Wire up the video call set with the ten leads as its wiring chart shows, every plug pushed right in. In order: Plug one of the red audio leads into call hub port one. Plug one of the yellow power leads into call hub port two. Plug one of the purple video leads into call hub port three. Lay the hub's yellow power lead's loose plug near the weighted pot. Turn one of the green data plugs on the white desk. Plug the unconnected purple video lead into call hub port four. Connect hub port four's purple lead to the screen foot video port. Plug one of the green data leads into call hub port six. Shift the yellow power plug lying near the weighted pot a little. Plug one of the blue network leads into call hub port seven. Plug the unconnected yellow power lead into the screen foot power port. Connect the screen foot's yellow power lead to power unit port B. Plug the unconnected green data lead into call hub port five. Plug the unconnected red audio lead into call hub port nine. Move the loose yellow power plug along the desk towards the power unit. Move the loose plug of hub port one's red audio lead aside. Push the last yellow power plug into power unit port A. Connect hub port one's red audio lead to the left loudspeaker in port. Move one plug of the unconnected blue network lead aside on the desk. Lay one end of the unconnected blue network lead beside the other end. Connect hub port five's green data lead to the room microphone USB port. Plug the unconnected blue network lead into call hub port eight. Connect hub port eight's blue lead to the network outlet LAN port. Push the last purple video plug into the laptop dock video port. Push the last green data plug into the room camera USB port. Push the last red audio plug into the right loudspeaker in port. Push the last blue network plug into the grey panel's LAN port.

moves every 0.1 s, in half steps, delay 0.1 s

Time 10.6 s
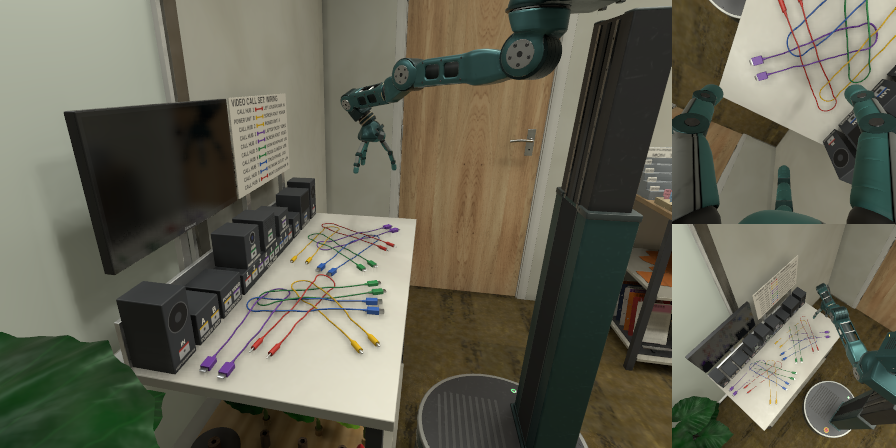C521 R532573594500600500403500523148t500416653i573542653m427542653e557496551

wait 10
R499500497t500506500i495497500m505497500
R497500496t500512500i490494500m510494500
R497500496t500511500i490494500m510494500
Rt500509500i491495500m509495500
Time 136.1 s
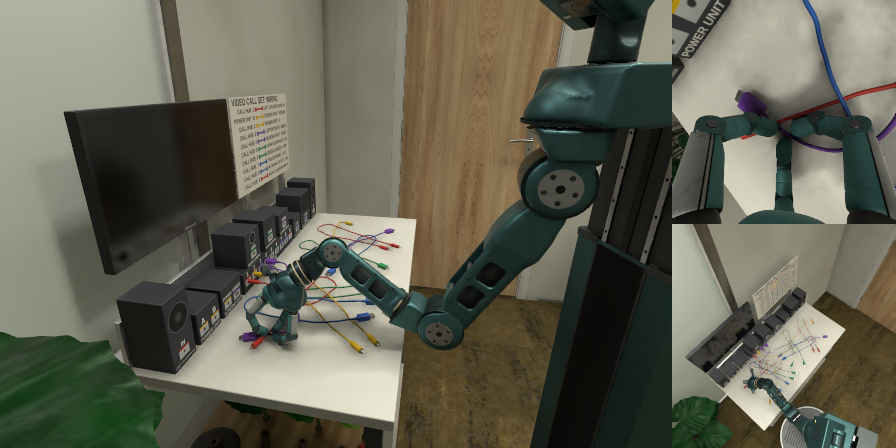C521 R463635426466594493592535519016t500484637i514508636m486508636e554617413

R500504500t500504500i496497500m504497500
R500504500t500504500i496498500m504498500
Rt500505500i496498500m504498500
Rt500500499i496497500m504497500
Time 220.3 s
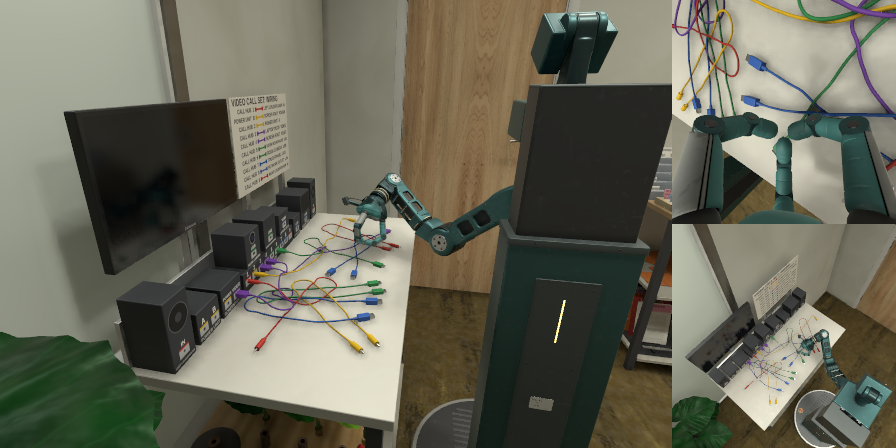C521 R519621519469583453545556569011t500484634i511507633m489506633e585614516

R477522426494472504500
R485520445495480502500
R492512467496488503500
R497506487
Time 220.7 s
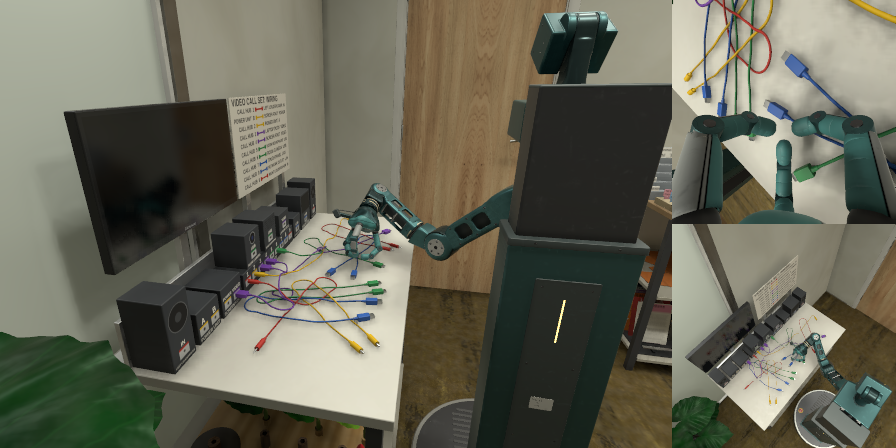C521 R515625504478580445531560574021t500481636i516509636m484509636e580615510

R499502497
hold
hold
R497508492
R495518484
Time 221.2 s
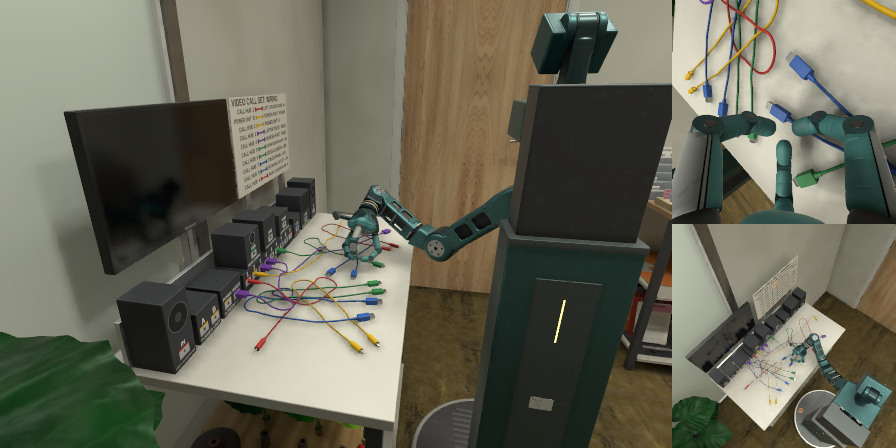C521 R514626503477580444530560574021t500481636i516509636m484509636e579615510

R492526480501500498500
R491530482
R495526488
R497518496t500503500i498499500m502499500
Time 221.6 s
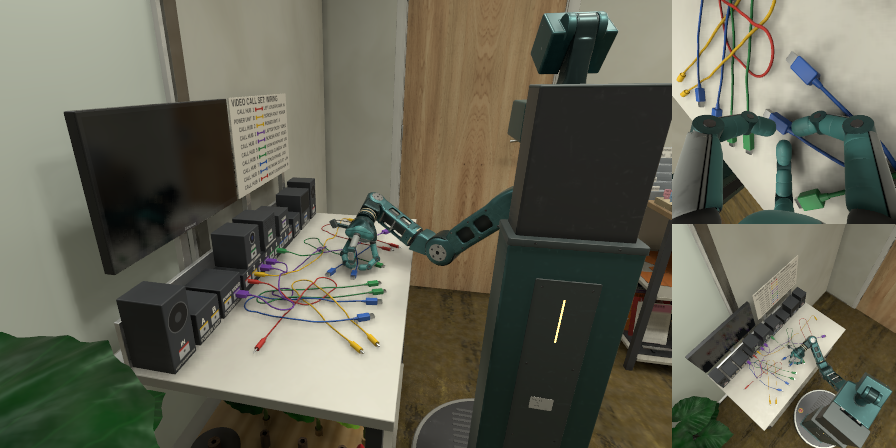C521 R513632499478580444530560574021t500481636i516509636m484509636e580617507

R500508500t500505500i496498500m504498500
R500504500t500505500i496498500
R501504498t500504500i496498500m504498500
R500502496t500504500i496498500m504498500
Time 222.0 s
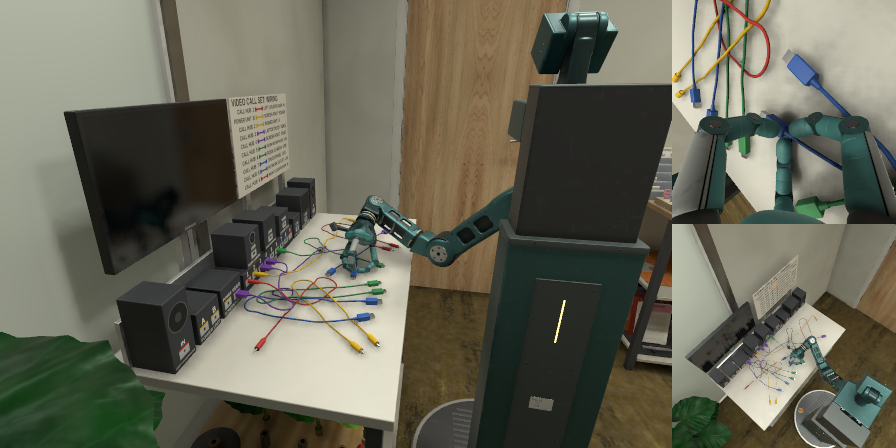C521 R512633499478580444530560574013t500486636i513507636m487507636e580618506

R499502493t500504500i496498500m504498500
Rt500501499i498499498m503498498
R498504495t500502498i496498496m505497496
Ri495497496
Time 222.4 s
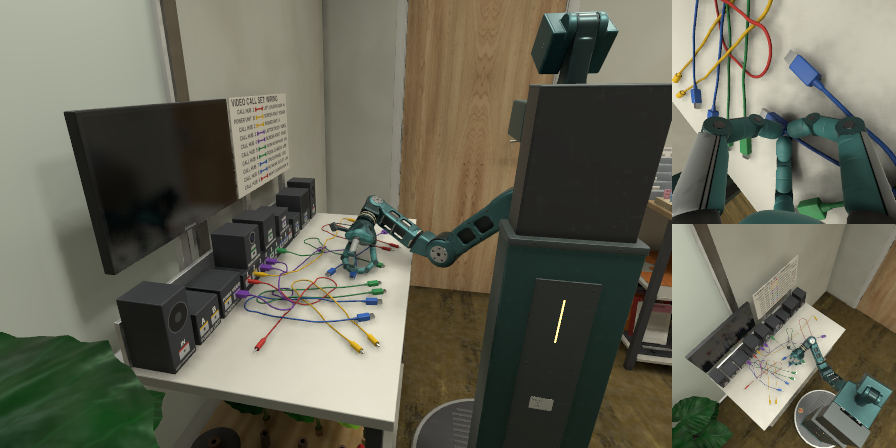C521 R512633498478580444530560574009t500488636i512507637m488507637e580618506

Rt500501499
Rm504498497
hold
hold
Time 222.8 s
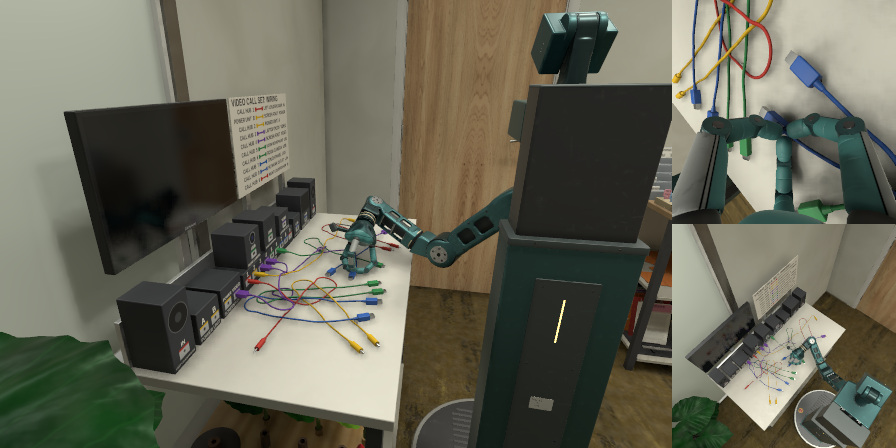C521 R512633498478580444530560574008t500489635i511506636m489506636e580618505

hold
Rt500502500i495497496m505498497
Ri494497495m505497497
Rt500501500i496498497m503498498
R501502498t500500499i499500500m501500500
Rt500499500i501500500m499501500
Rt500498500i502501500m498501500
Rt500497500i503502500m497502500
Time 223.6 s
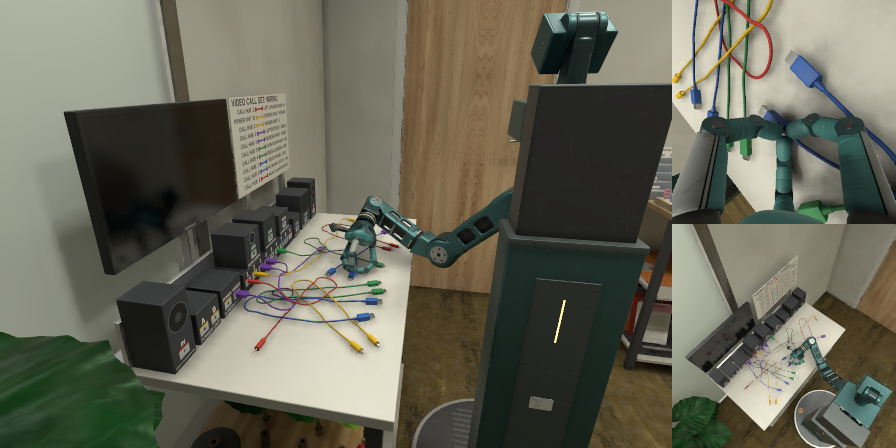C521 R512633498478580444530560574007t500488634i511506636m490506635e580618505

Rt500497500m497502500
Ri504502501m497502500
Ri504502501m497502501
Ri504502501
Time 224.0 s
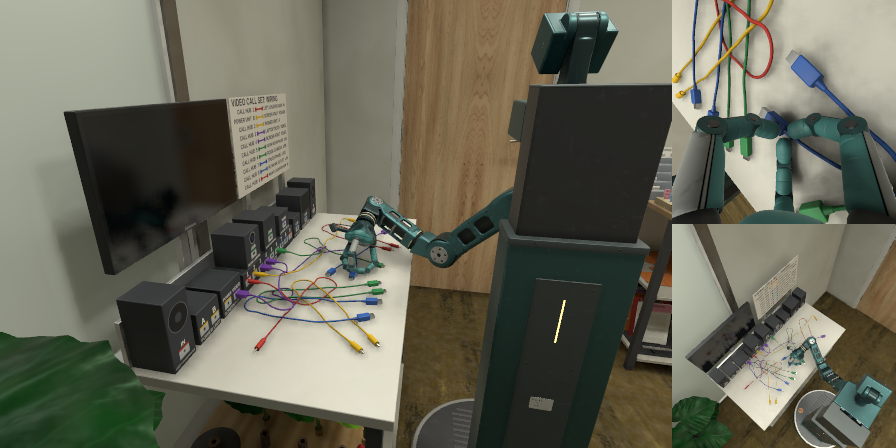C521 R512633498478580444530560574012t500485634i512507635m487507635e580619505

R501502503i504502501m497501501
R500502504t500503502i498499502m502499502
Ri497498501
Rt500503502m503498501
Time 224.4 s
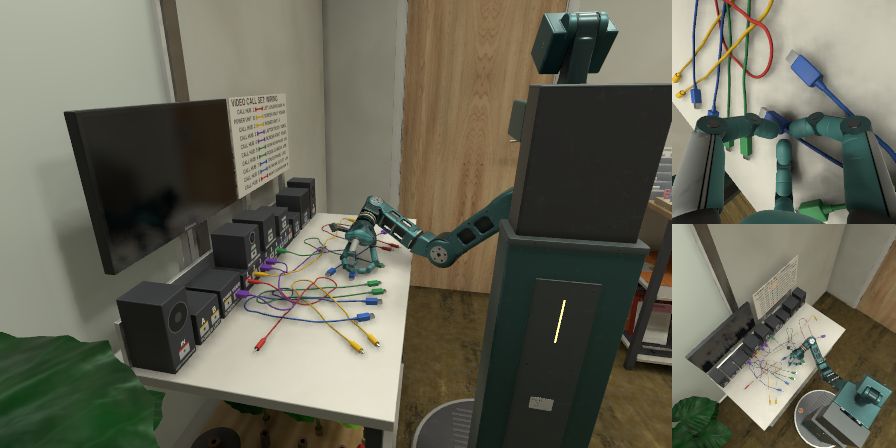C521 R512633498478580444530560574015t500485635i514508636m486508636e580618505

Rt500504501i496497500m504497500
Rt500499500i499500500m505497500
Rt500499500m505497500
Rt500502499i497498498m502499499
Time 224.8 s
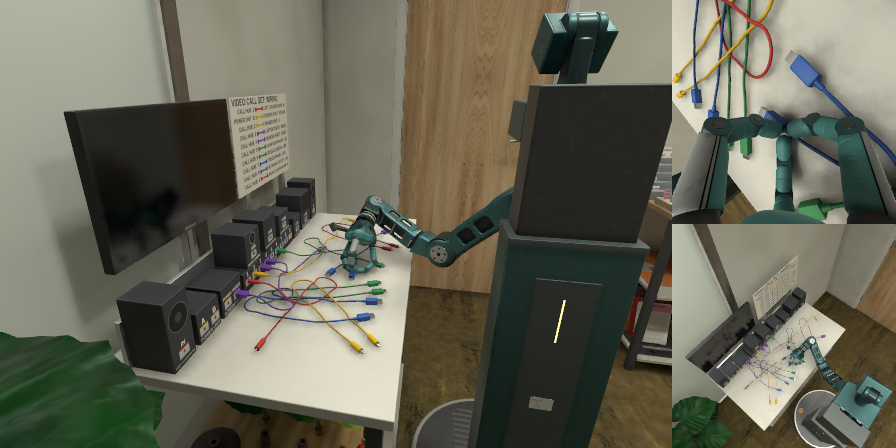C521 R512633498478580444530560574008t500488637i511507638m490506637e580618506

Rt500505498i494497496m504498496
hold
hold
Rt500504498i494496495m504497496
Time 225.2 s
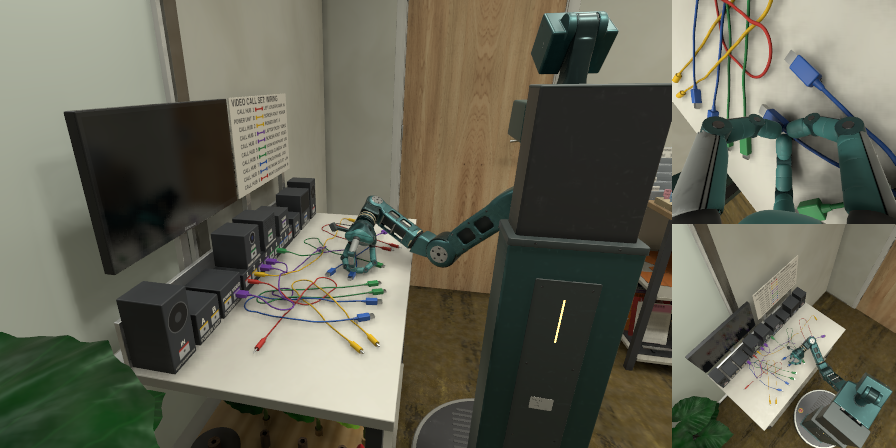C521 R512633498478580444530560574006t500489635i511506637m491505636e580618506

Rt500504498i493496495m505497496
hold
Rt500504498i492495494m507496495
Rt500504498i491495493m507496494
Rt500503499i491495494m508495494
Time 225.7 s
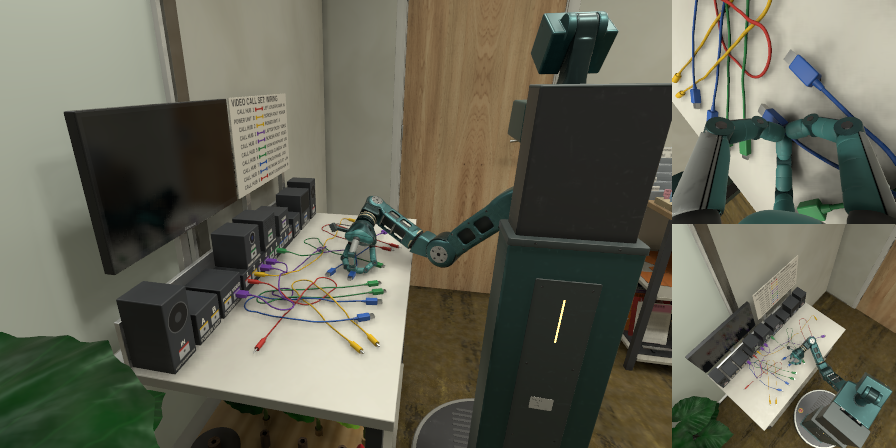C521 R512634498478580444530560574003t500492633i510506636m491505636e580618506

Rt500503499i490494493m509495493
Rt500503499m510494493
R501498498t500504499i489494492m511494492
R501490498t500504498i488493491m512493491
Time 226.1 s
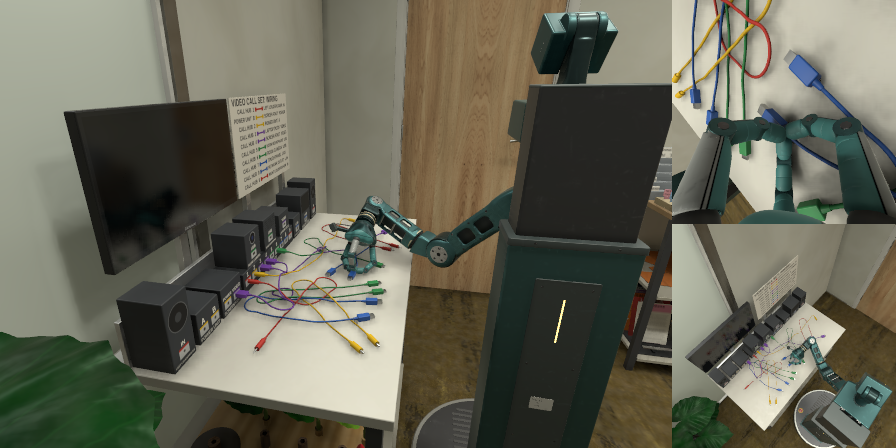C521 R512633498478580444530560574001t500494633i509505636m491505637e580618506

R499476502500502500500t500505497i487493490m513493490
R497458505499504502500t500506496i486492489m514492489
R490450511499512502500m514492488
R480456521499526502500t500507496i485491488m515491488
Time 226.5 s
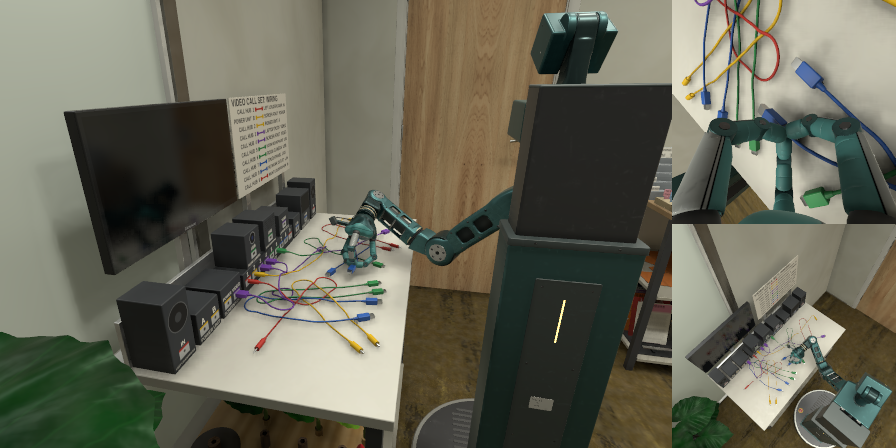C521 R512627499476580445532560573001t500494634i509505637m491505637e580617506

R470468532499540502500t500507495i484491487m516491487
R462478539499550502500t500508495i484491486m517490486
R458484543499556502500t500509494i483490485m517490485
R457490545498558504500t500509493i482490484m518490484
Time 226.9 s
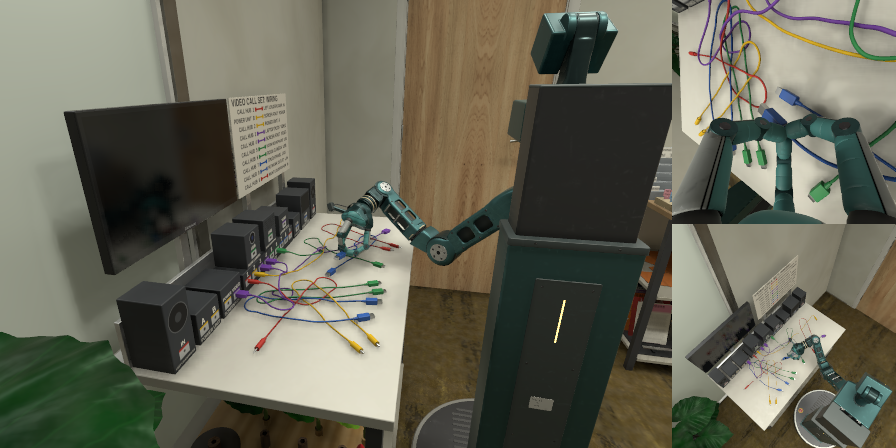C521 R504620507460579455553561559000t500495634i509505637m491505638e581618507

R457496545500558504500m519489483
R455500544501560503500
R452504545501560503500
R452506545500558504500t500510493
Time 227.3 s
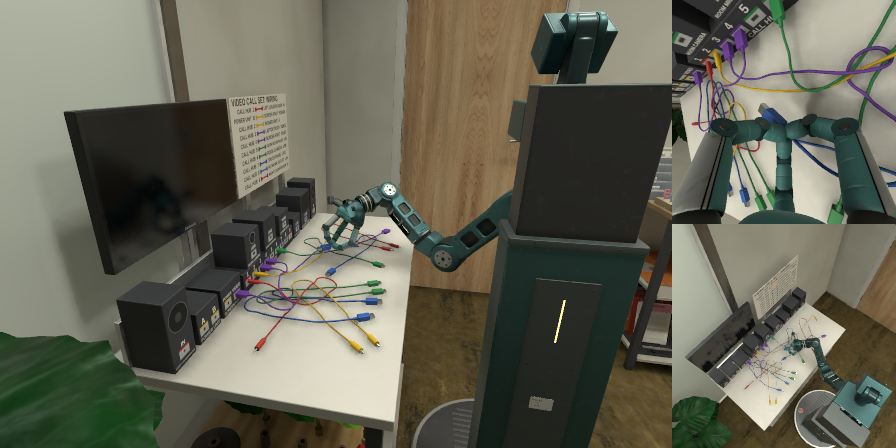C521 R494620517443578476572562531000t500495634i509505637m491505638e583621504

R453512543500558504500
R456516543501558503500
R455518540501554503500i481489483
R451522535501546503500
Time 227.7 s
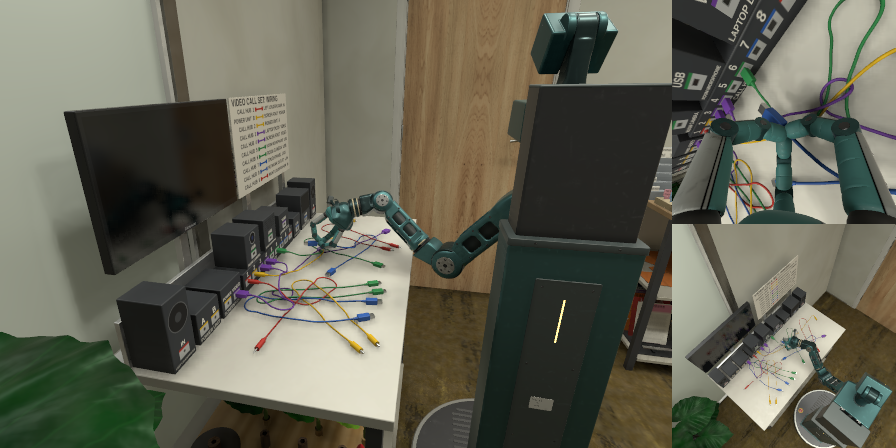C521 R484622528436577502577564498000t500495635i509505638m491505638e582623498

R447522529501534503500
R444520521502520501500
R450518515
R464512509
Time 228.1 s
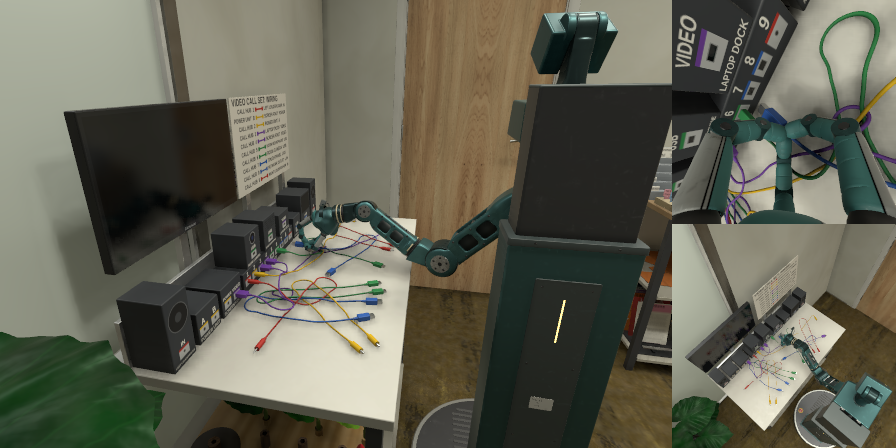C521 R472626534437576515574564481000t500495635i509505638m491505638e577620495

R478508504
hold
R498500499
hold
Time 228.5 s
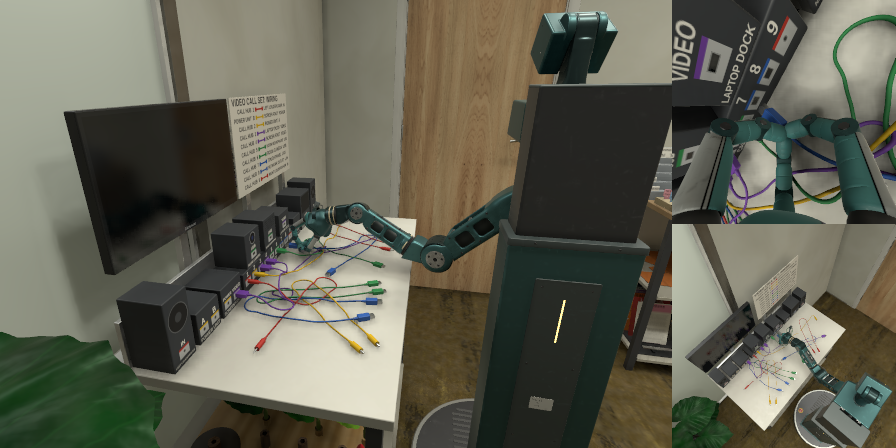C521 R468628535437576516574565482000t500495635i509505638m491505638e573617496

hold
R492496503492502498500
R486494506484502496500
R486496506488500496500
R492498503
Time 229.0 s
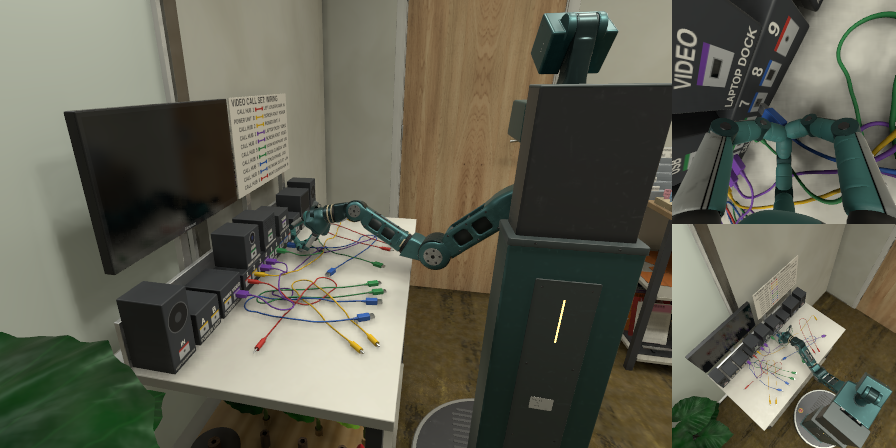C521 R466627536439578512575562477000t500495635i509505638m491505638e571615498

R494500499
R495504497
R495506497
R496504498
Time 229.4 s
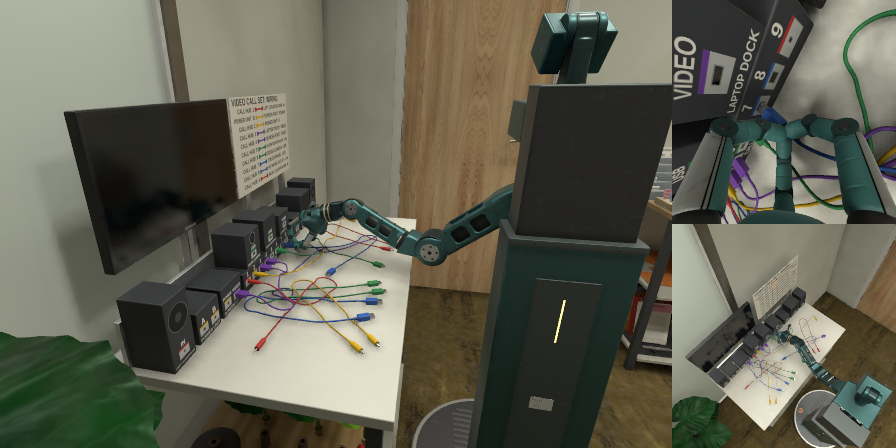C521 R465628536439579510575561476000t500495635i509505638m491505638e570613498

R495500502
R494496504
hold
hold
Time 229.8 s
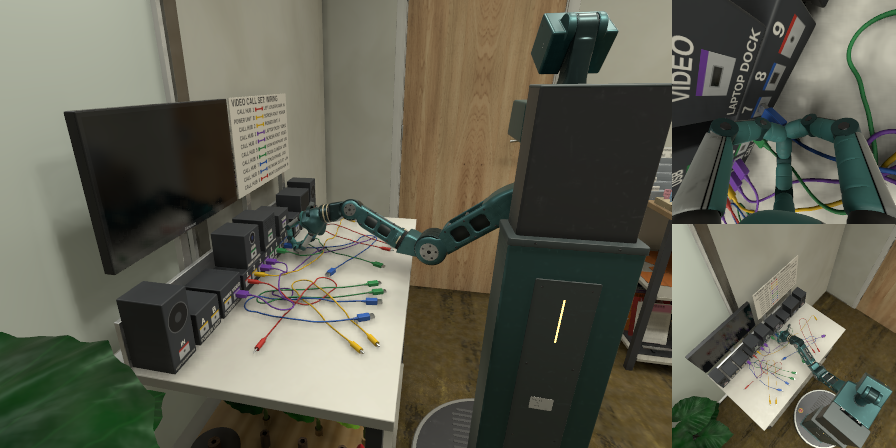C521 R464628536439579510575561477000t500495635i509505638m491505638e569612499

hold
Rt500512491i479488480m521488480
Rt500512490i478488479m522487479
R495498502
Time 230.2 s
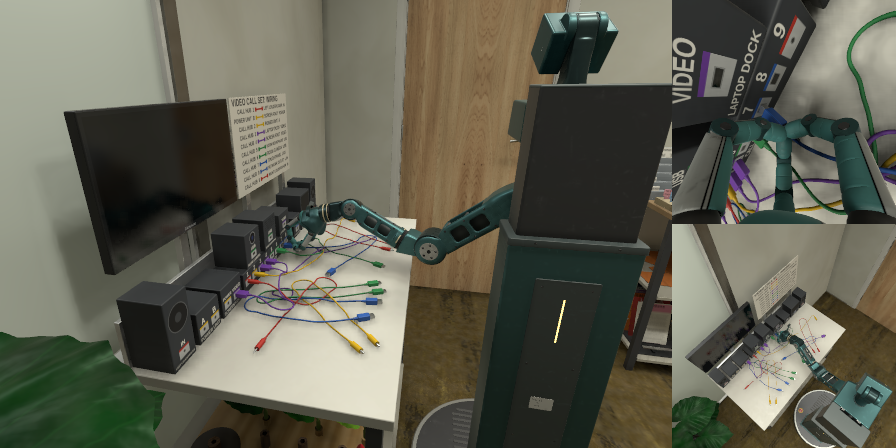C521 R464628536439579510576561477000t500495635i509505638m491505638e569612499

R490498502
R487498503
R485498503
R483498503
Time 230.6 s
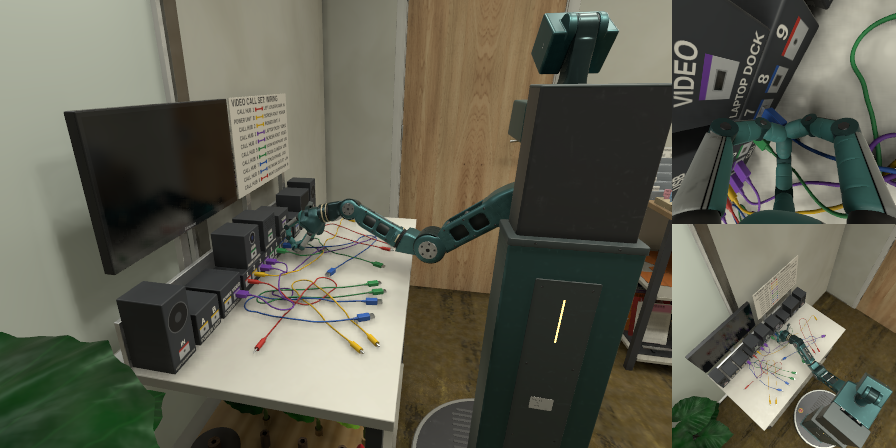C521 R463628537440579510576561477000t500495635i509505638m491505638e568611499

R480498503
R478498504
R479498505
R480496503
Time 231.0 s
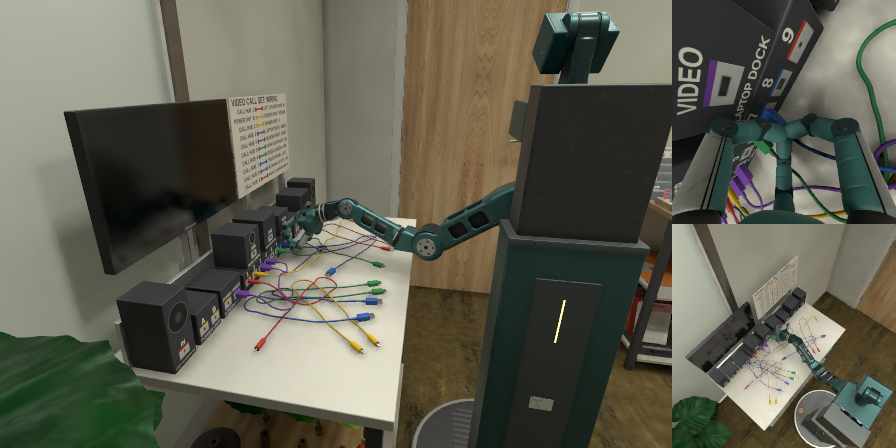C521 R461628537440579510576561476000t500495634i509505638m491505638e567610499

hold
R480498503
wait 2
R490498502t500510492i480488481m520488481
R500498500t500502497i489494489m511494489
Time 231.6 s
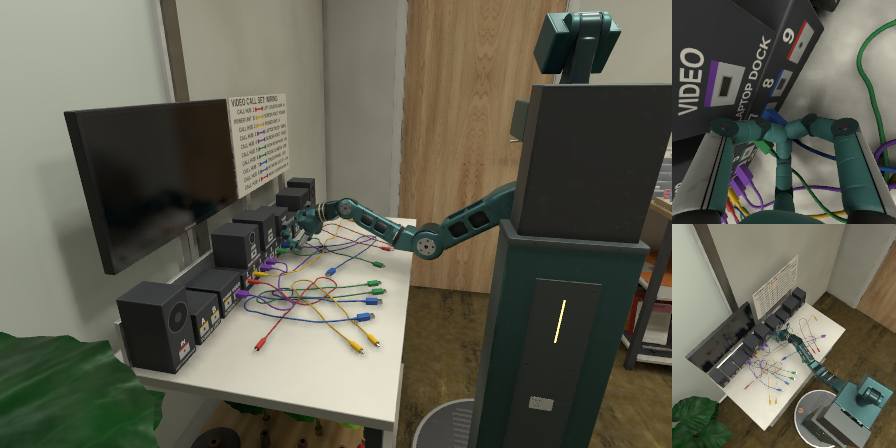C521 R461628537440579510576561476000t500495634i509505638m491505638e566609499

R500498500t500491501i502501496m498501496
Rt500486503i507504499m492504499
R501496498t500486504i508505500m491505500
R503500499t500490503i507504501
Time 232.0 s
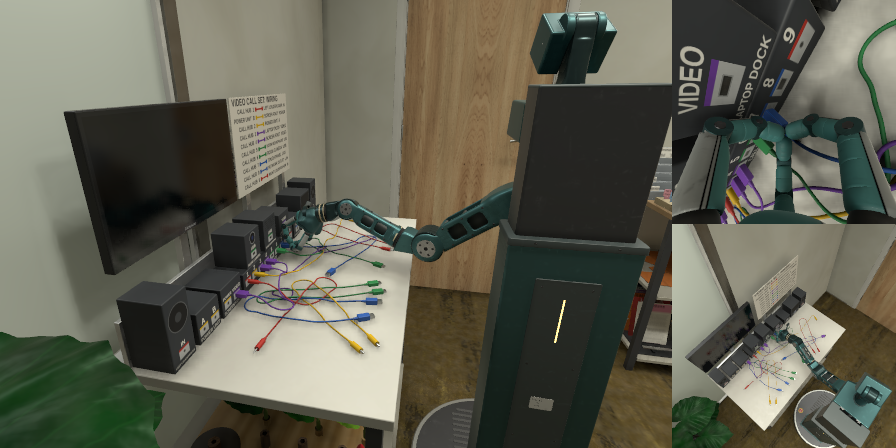C521 R461628537439579510575561477008t500488634i511506635m489506635e567610499

R502502501t500498500i503502500m498501500
R501500503
R504494500i499500500
R510488498t500501500
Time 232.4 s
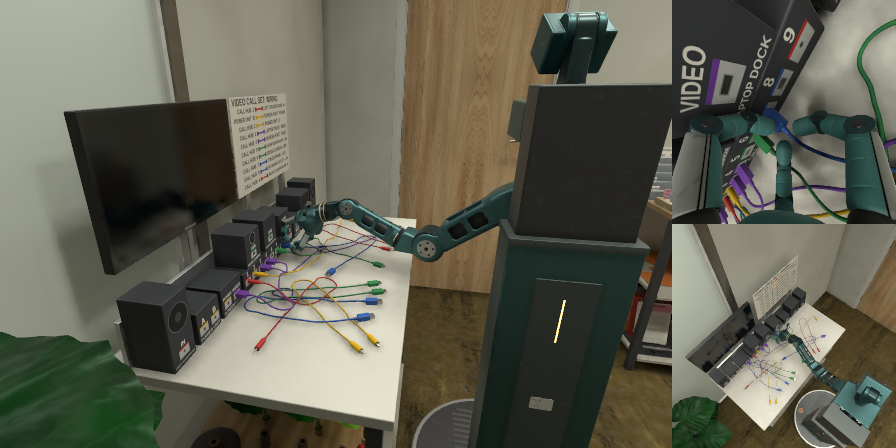C521 R461628537439579510575561477023t500480637i517510636m483510636e567610499

R521480495
R534470490
R548462480500496500500
R557462468500490500500
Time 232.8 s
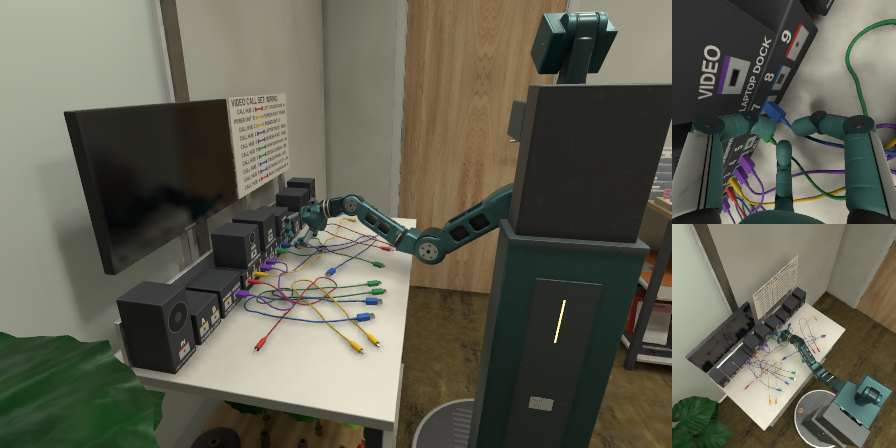C521 R466623536439579510575562477021t500481637i517510636m484509636e569613499

R555470449500476500500
R549480431501462498500
R542490418501454498500
R537496411502450501500
